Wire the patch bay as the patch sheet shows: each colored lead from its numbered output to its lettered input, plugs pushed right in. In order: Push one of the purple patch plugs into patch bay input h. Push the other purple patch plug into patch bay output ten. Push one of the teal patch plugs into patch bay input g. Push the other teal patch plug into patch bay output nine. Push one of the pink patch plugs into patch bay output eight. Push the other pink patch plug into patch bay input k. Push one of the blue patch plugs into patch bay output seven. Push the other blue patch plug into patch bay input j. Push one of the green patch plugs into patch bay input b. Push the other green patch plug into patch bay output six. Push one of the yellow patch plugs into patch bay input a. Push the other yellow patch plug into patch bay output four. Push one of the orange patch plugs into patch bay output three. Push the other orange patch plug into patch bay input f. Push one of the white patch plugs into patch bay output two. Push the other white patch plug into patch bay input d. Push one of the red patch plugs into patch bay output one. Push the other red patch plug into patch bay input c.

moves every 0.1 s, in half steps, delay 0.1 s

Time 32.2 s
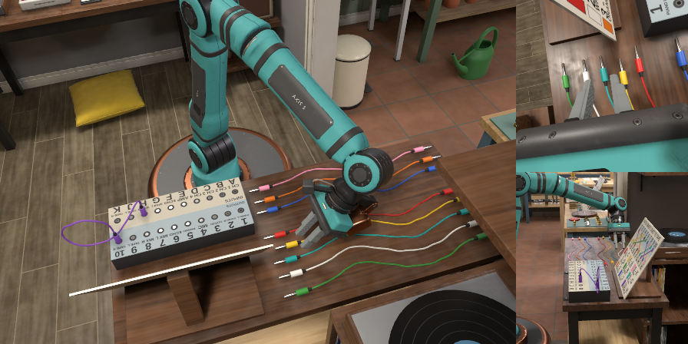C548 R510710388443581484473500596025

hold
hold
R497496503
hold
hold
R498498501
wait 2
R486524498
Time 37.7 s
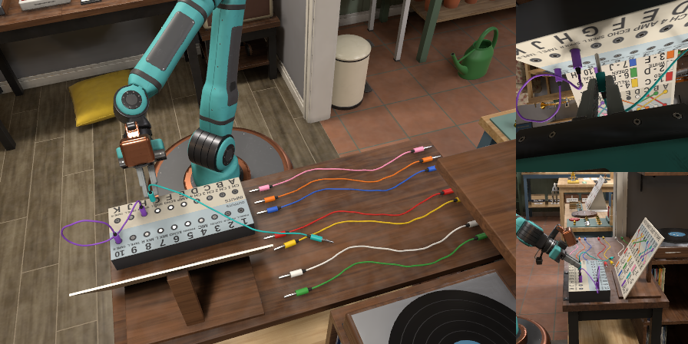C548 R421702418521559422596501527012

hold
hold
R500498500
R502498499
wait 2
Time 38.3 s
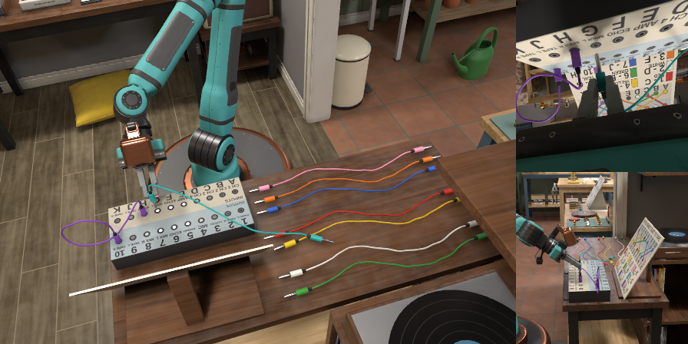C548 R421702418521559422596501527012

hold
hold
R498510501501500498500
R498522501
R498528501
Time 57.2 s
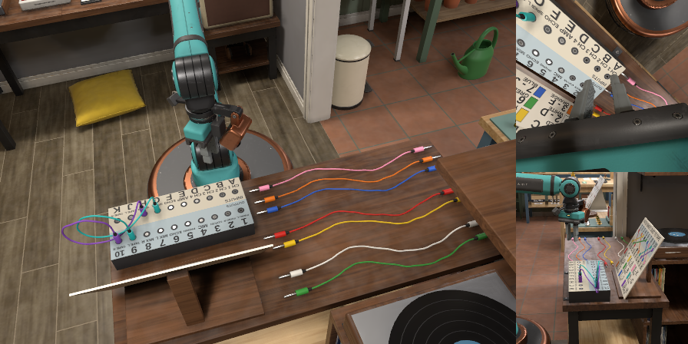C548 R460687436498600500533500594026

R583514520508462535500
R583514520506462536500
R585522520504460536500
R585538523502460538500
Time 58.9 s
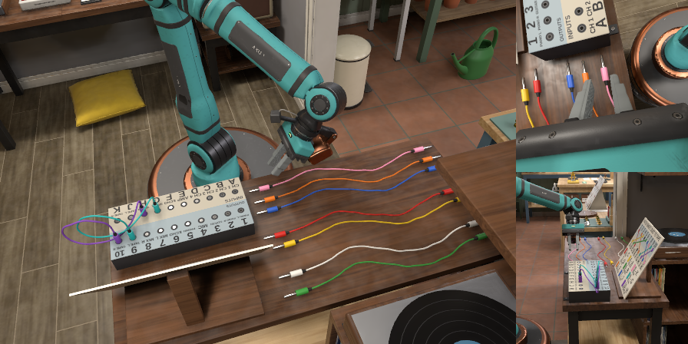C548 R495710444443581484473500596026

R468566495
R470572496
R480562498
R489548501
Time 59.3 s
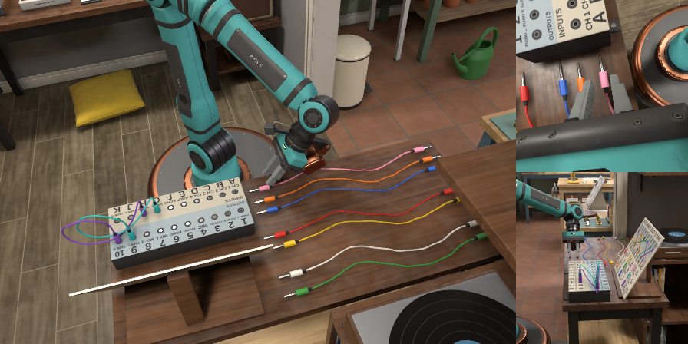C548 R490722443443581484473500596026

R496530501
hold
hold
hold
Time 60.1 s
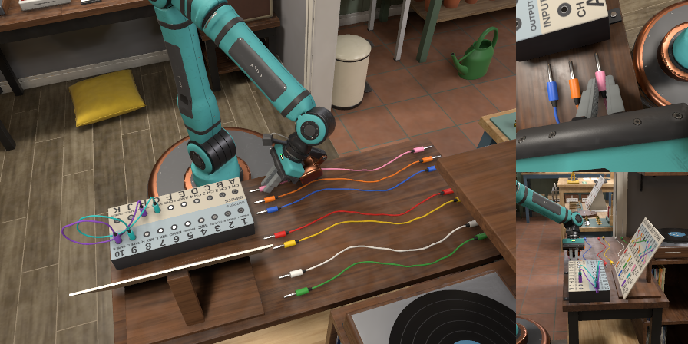C548 R489728443443581485473500596013

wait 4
R498498501
hold
hold
hold
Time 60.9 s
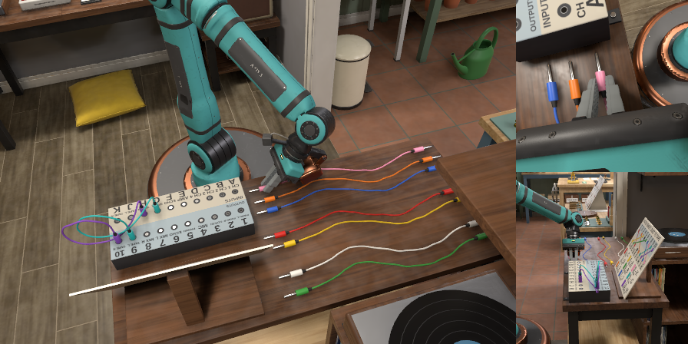C548 R489728443443581485473500596012

R498468501499504498500
R496436501500508494500
R486406496502516486500
R476394490503526480500
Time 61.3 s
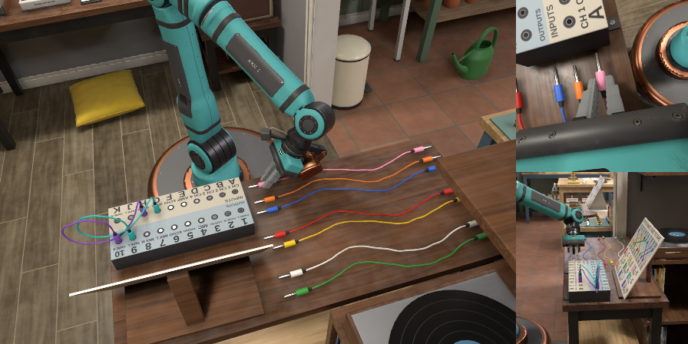C548 R489721443445582486476500597012

R460400479505534470500
R445412470505540462500
R436430464501542458500
R432444462498542458500
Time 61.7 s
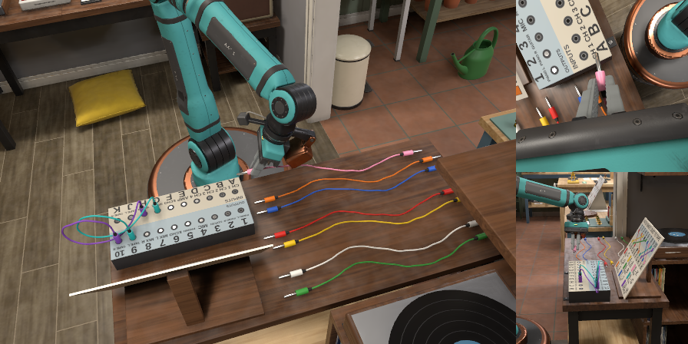C548 R480703437464593501501500600012

R432454463493542458500
R431458461491540459500
R427462460488542457500
R426466459485542458500
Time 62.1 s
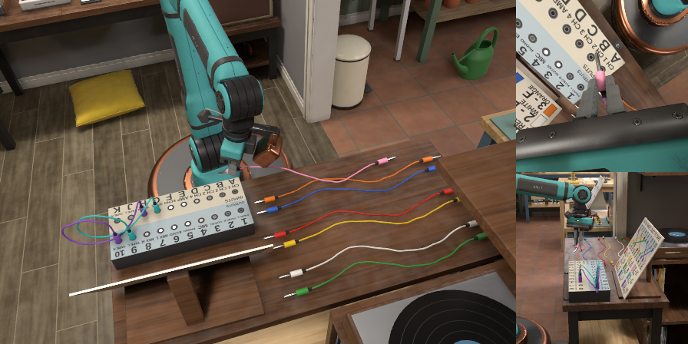C548 R469696431487599503524500597012

R423472455482544459500
R423478455480544461500
R419486455477546462500
R417490453475546466500
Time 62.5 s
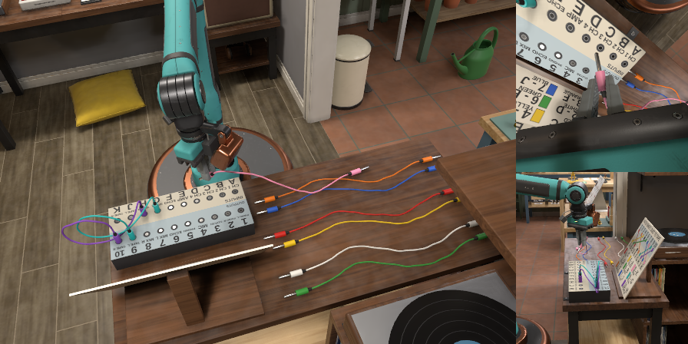C548 R455691423514599493549499587012

R414494452473546467500
R415498450471546469500
R414500450468548472500
R415502452467548474500
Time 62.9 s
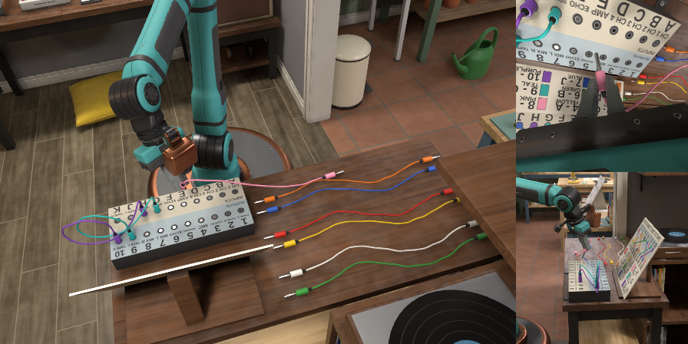C548 R438690413530590468574499567012

R415504451465548476500
R418508452461546478500
R424520455460546481500
R431536459459542484500
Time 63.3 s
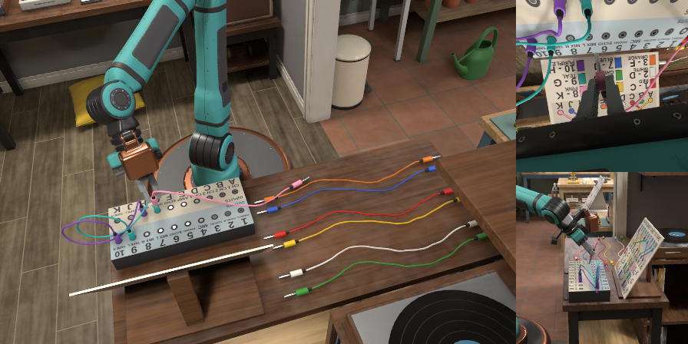C548 R423691404529575440590499543012

R450552474463534489500
R473560487471524493500
R490548499482514496500
hold
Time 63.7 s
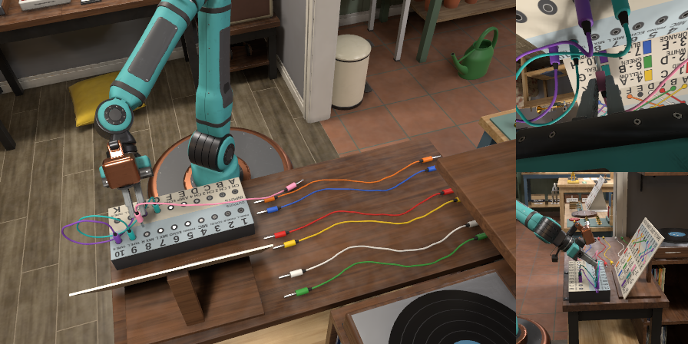C548 R417700400523561424596500528012

R501508502
hold
hold
hold
hold
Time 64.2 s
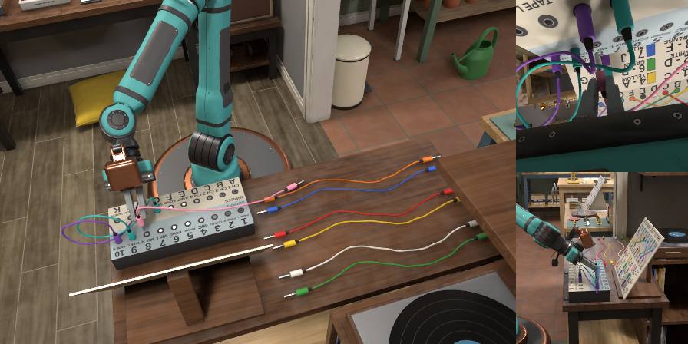C548 R417702400521559422596500527012

hold
R504498501
hold
hold
hold
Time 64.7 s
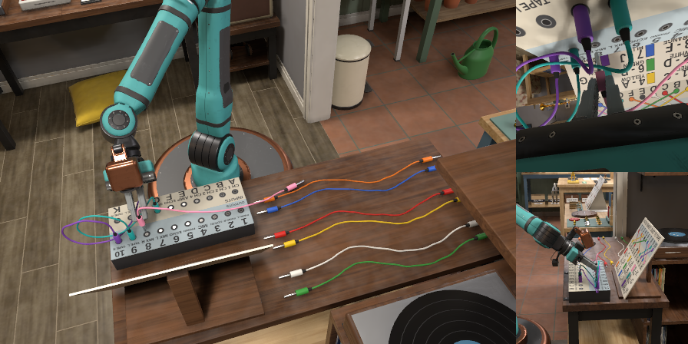C548 R417702400522559422596500527012

R499510502498500499500
R499520502
R499526502498500499500
R499522502498500499500
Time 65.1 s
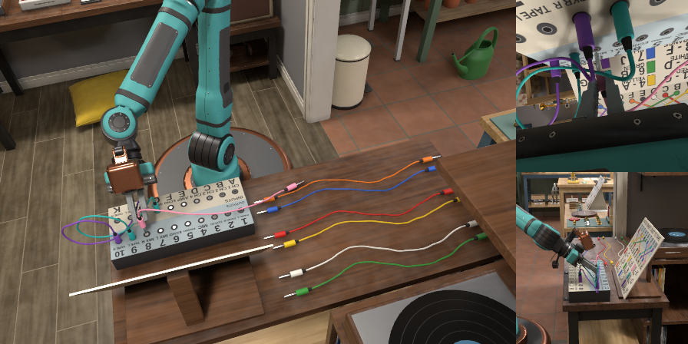C548 R417704400522559422596500527012

R499520502
R499520502
R499522502
R499524502
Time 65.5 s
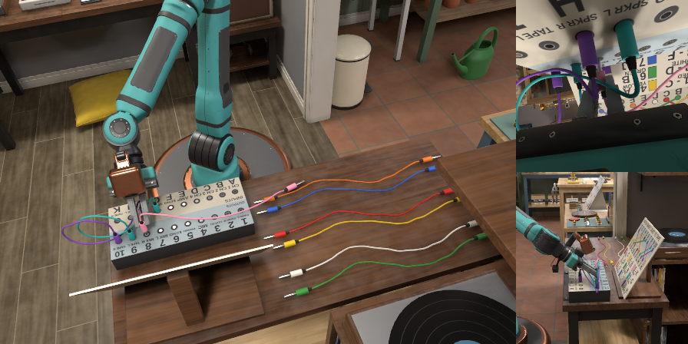C548 R417709400522558421596500527012

R500526500
R500524500
R500530500
R500528500
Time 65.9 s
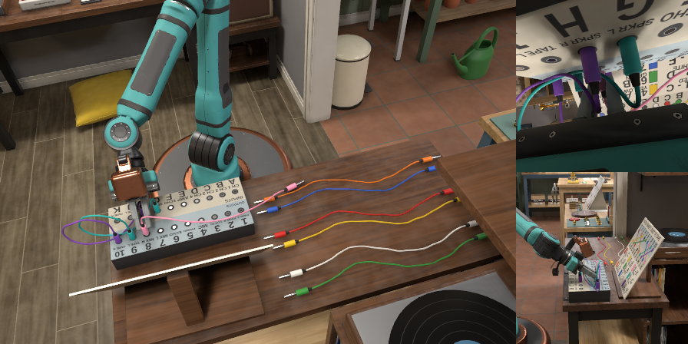C548 R417711400522558421596500527012

R500522500
hold
hold
R500508500
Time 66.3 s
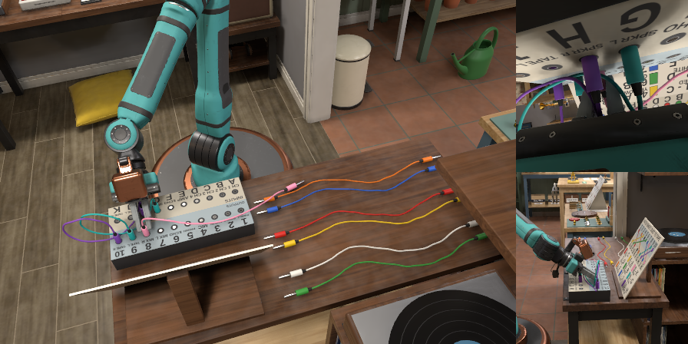C548 R417713400522556420596500527012

R500498500
R499496502
hold
hold
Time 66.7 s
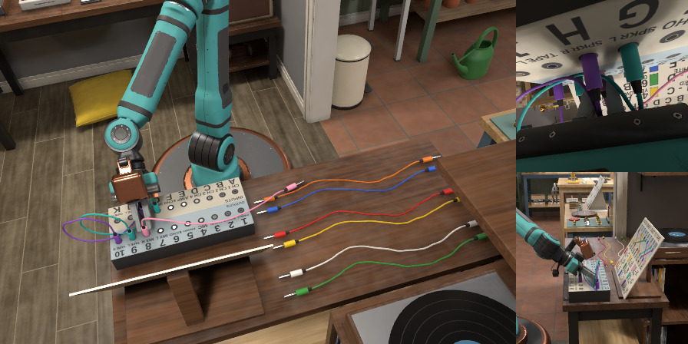C548 R417713400522558422596500527012

hold
R499496502500500500513
hold
hold
hold
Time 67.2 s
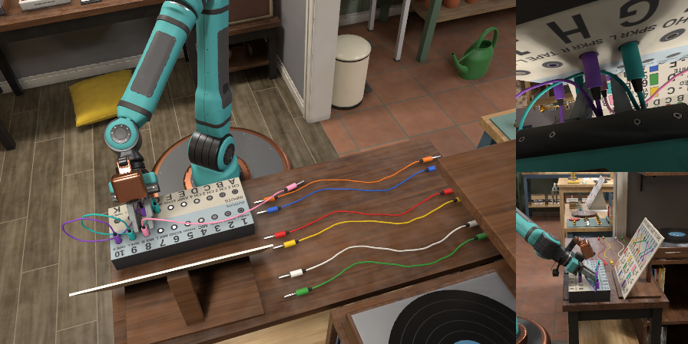C548 R417712400522559422596499527025

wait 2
R495480526501502502500
R488460551504506501500
R485438579508510502500
R489430588514514504500
R514434576519520505500
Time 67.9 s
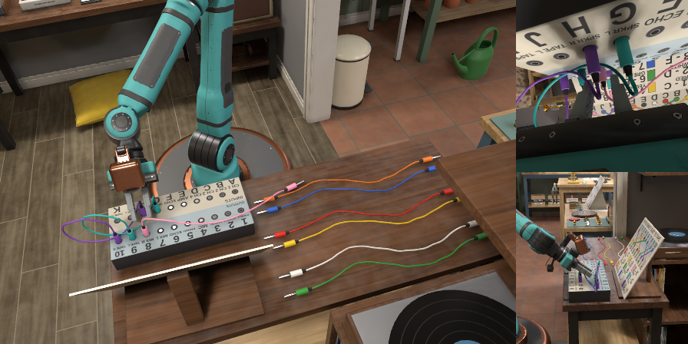C548 R415707407519560423597499524025

R538440558526524504500
R555446543528526503500
R564450534528526502500
R566456525526528501500
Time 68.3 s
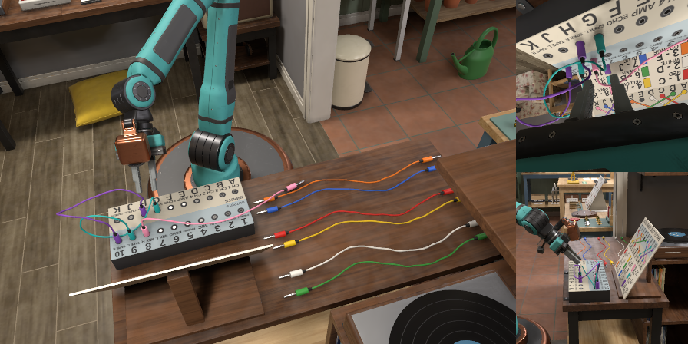C548 R422695419506573431600499509025

R569460521526528500500
R572464518528528499500
R576466520530530497500
R582470521532532496500
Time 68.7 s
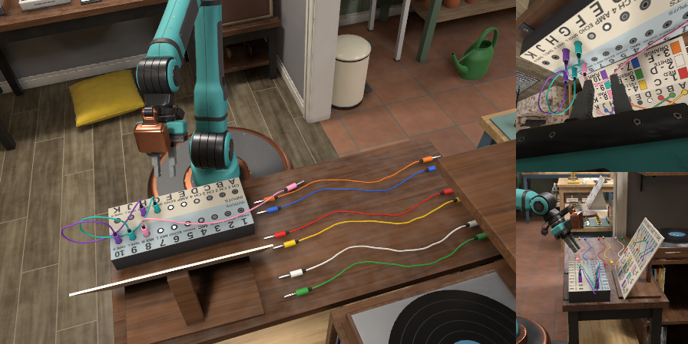C548 R433689423497582442600500494025

R589478522535536492500
R601490524541540489500
R609504527544544484500
R613514529544546481500
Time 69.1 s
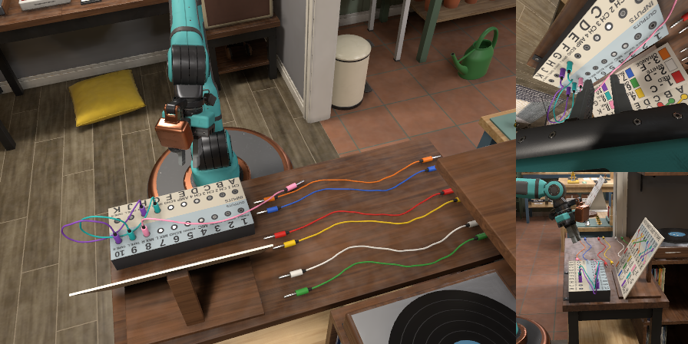C548 R448684427489592462596500472025

R614520530543546478500
R615520529542546476500
R614520528542546472500
R612520530540546469500
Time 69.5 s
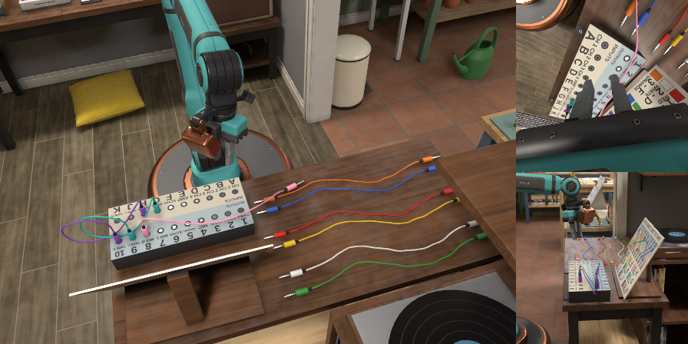C548 R471688432495600492582500443025

R610528529536546465500
R609540530534546462500
R595560526528542463500
R580578521524538465500
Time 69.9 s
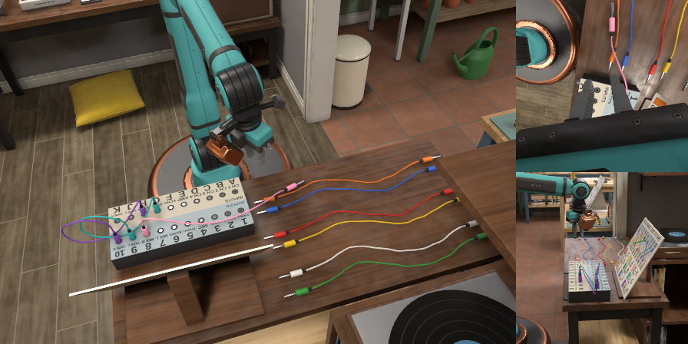C548 R490694437515598512562500422025

R560584517519532472500
R546578511514526476500
R528554507509518482500
R513528505
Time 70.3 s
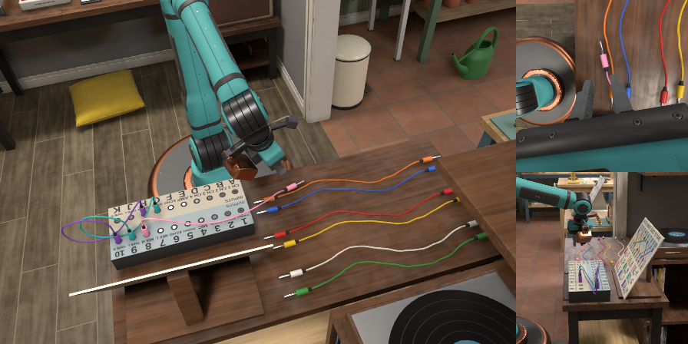C548 R501708440533593518547501412025

hold
hold
hold
hold
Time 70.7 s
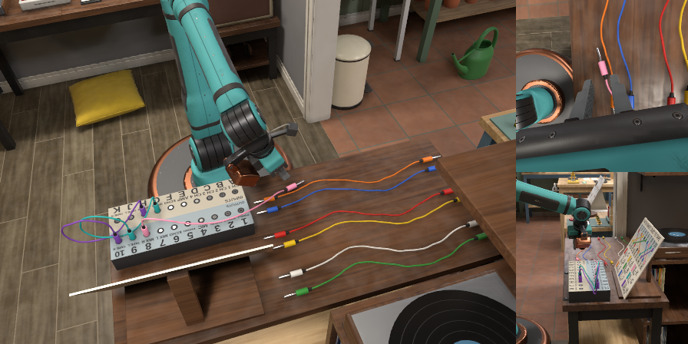C548 R502710440537591518544500410025

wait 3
R510526507500496500492
R521554512500492500500
R526576515500490500500
R524574515500492500500
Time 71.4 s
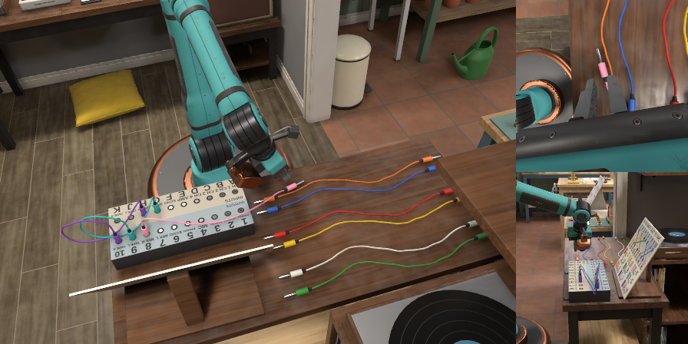C548 R503714441536591519546500411017

R515562510500494500500
R506546506
R501526503
hold
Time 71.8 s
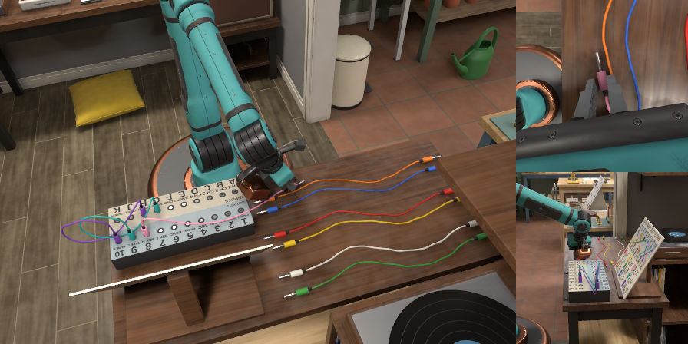C548 R507727443535591521550500413017

hold
R499502502500500500482
hold
hold
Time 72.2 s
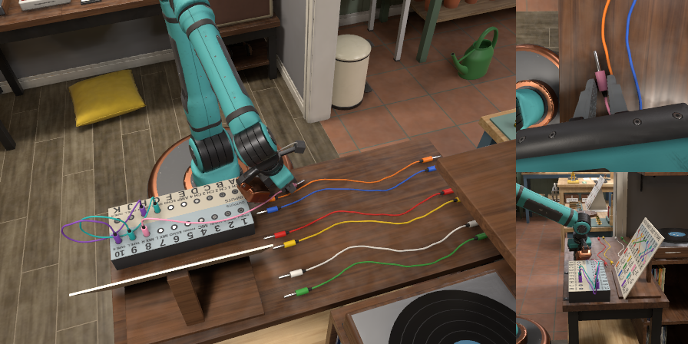C548 R507727443536591520550500413013

hold
hold
hold
R498474503498496503500
R496444502497492505500
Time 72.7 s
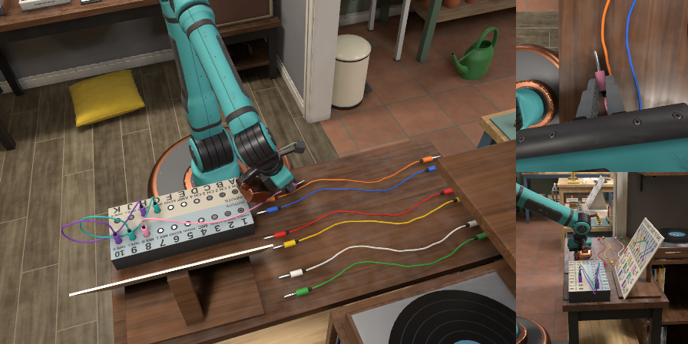C548 R507727443535591520550500414013

R487410499494486510500
R474396493491482515500
R445398486483474523500
R418410478477466530500
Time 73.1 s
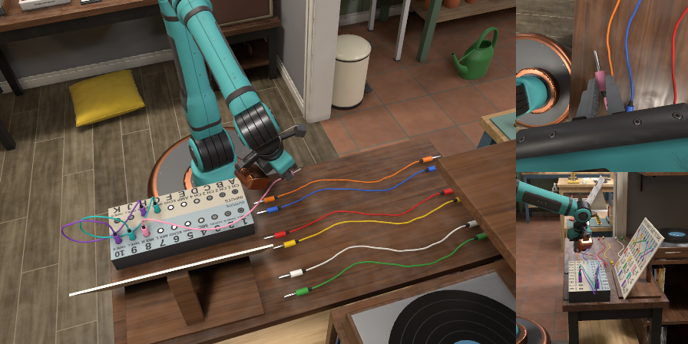C548 R504712442527594519558500418013

R396428473471462533500
R388442469466462534500
R383452470463462534500
R382454468461462534500
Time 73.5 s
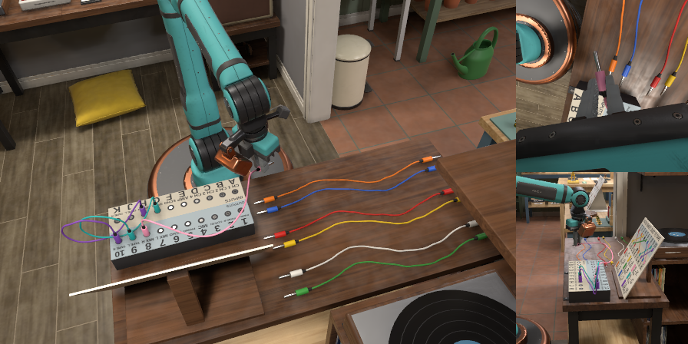C548 R486700437506600505575499434013

R381458467459462532500
R379462468457460527500
R373472466456460524500
R370480465454460521500
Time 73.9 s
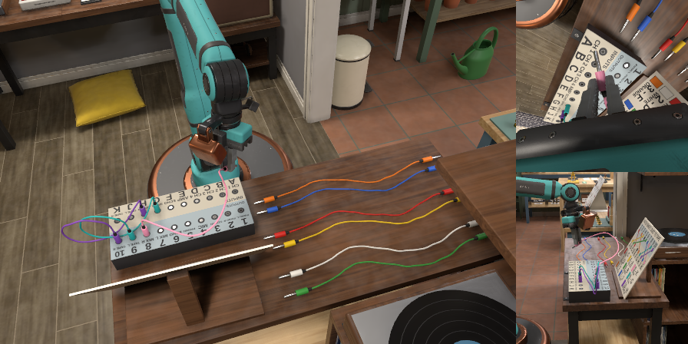C548 R465693431491597480589499454013

R377488466458464518500
R387494471462466513500
R395496472466470512500
R404498475467472509500
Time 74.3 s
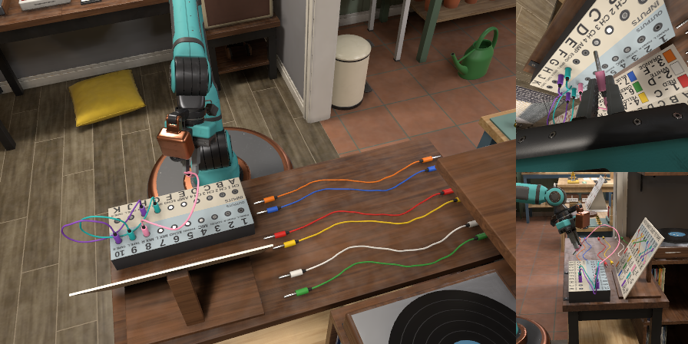C548 R443691425490589455597499475013

R410500476469476507500
R416500477470476505500
R418500477472478504500
R417498479472478503500
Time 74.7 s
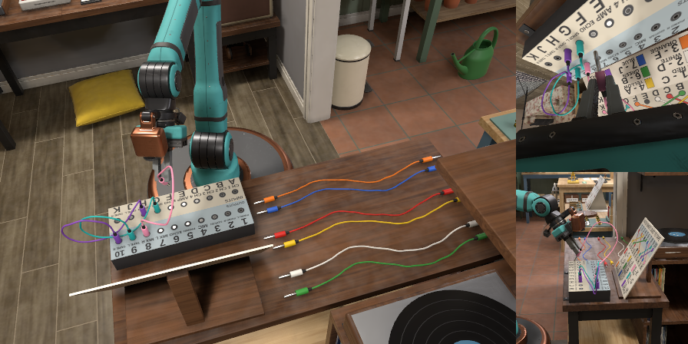C548 R426691420497577437600499494013

R416500477474478502500
R417502477474478501500
R416502475472476500500
R417504478470476499500
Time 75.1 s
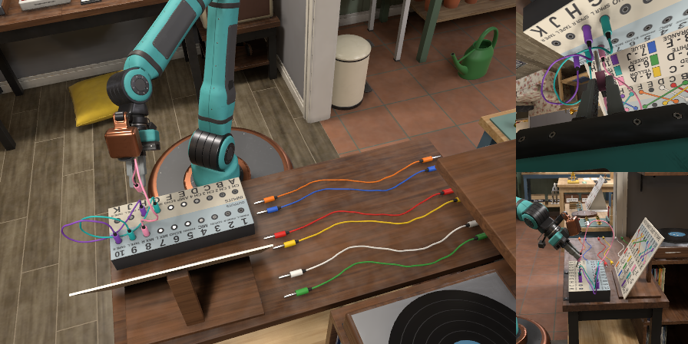C548 R412691415507566425600499508013

R418514477468476497500
R424530479466476494500
R440544482468478495500
R463554491473484495500
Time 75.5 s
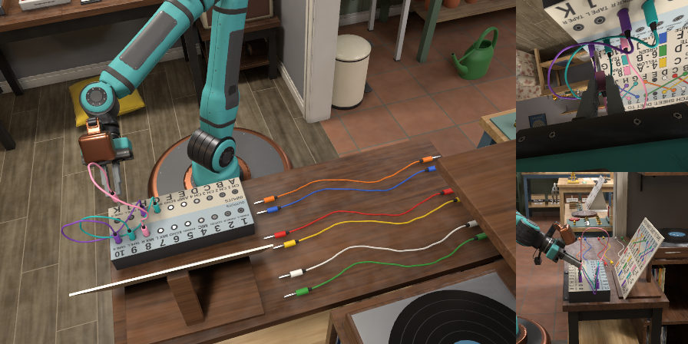C548 R398696411521550416597499523013

R484544498480492497500
R495526503
R501506502
hold
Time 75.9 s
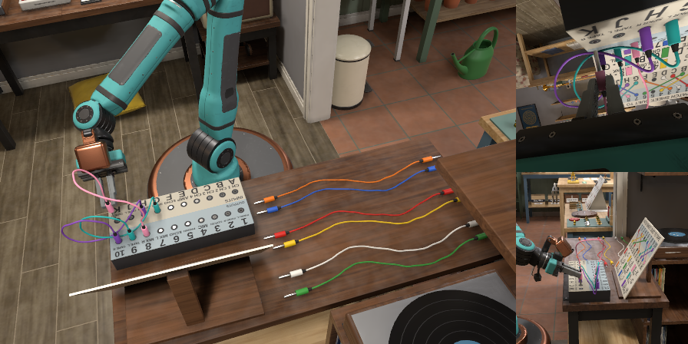C548 R396702411524542412596500527013

hold
hold
hold
hold
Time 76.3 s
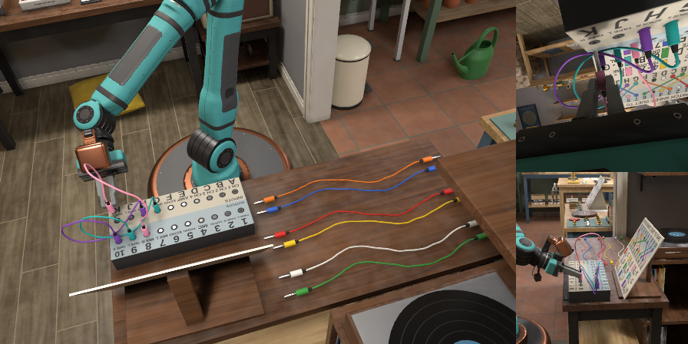C548 R396702411524542413596500527013

hold
hold
R500510500502500501500
R500520500504500501500
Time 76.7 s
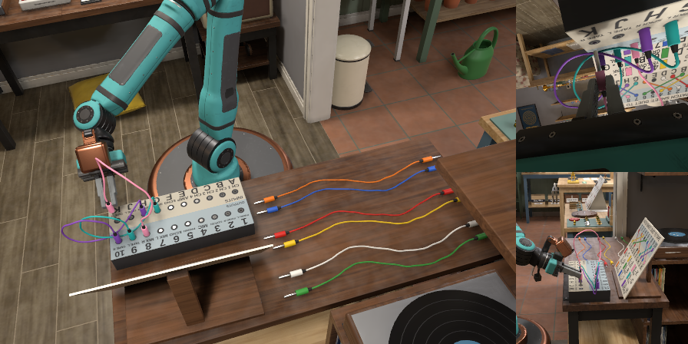C548 R396702411524542413596500527013

R500524500
R501522502
R501520502
R499524502502500501500
